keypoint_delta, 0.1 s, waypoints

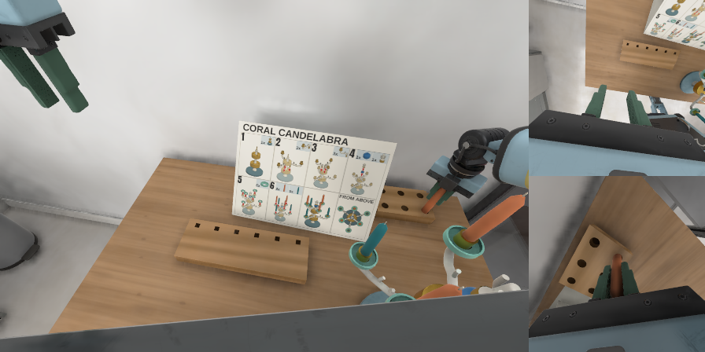R 503 569 409, 1 100 -1, 63 -1 -77, 17. L -265 167 279, 0 100 0, 97 0 -24, 37. Base. Camera 668, 0 75 66, 100 0 0

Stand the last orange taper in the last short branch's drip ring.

R499488499505501497498501505 L501500497498500504497499504 B499500500
